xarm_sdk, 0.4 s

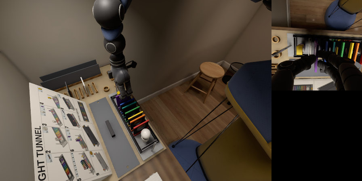R 559 -299 158, -3 8 -100, -37 92 9, 0, tips 0 -12 176, 15 11 178, -15 10 178. Base. Camera 549 94 663, -9 -62 -78, -99 13 1
arm.set_servo_cartesian([558.9, -298.8, 157.6, 174.9, 0.0, -158.1])
arm.set_gripper_position(1)
arm.move_thumb(0.0, -12.1, 176.0)
arm.move_index(15.2, 10.9, 177.6)
arm.move_middle(-15.2, 10.4, 177.8)
base.move(0.0, 0.0, 0.0)

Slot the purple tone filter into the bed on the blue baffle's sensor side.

arm.set_servo_cartesian([555.7, -296.9, 154.6, 174.7, -0.2, -157.9])
arm.set_gripper_position(0)
arm.move_thumb(0.0, 5.3, 167.6)
arm.move_index(15.2, -3.0, 171.7)
arm.move_middle(-15.2, -4.2, 171.1)
base.move(0.1, 0.0, 0.0)
